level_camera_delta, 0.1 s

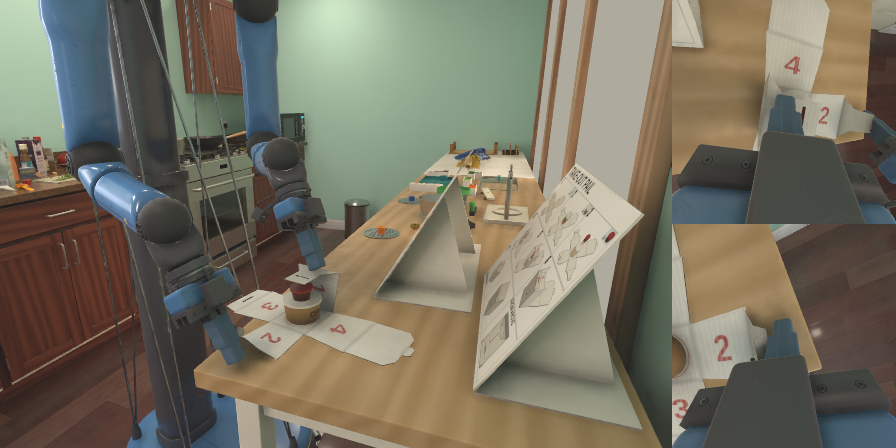R -159 352 532, 45 86 -24, -55 5 -84, 0. L -42 276 710, 30 84 -45, -54 -24 -81, 0. Base. Camera 376, 0 27 96, 100 2 0

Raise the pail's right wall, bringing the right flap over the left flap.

R508498513511500494501 L500500500500500500504 B500500500
